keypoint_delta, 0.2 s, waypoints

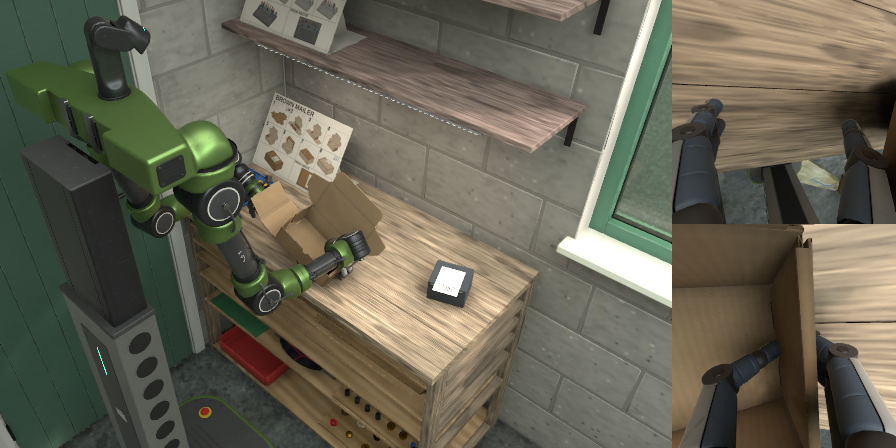R 6 1394 1496, 1 96 27, 75 17 -63, 2, tips 0 -11 141, 12 10 146, -12 8 145. L -237 1334 1708, 32 95 -3, 68 -25 -69, 126, tips 0 75 146, 12 -74 147, -12 -74 147. Camera 2274, 0 62 78, 100 0 0

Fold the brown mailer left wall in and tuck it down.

R499502500504501496497500502t500518492i500474485m500476486 L479502516489515513482492513t500499500i500500500m500500500
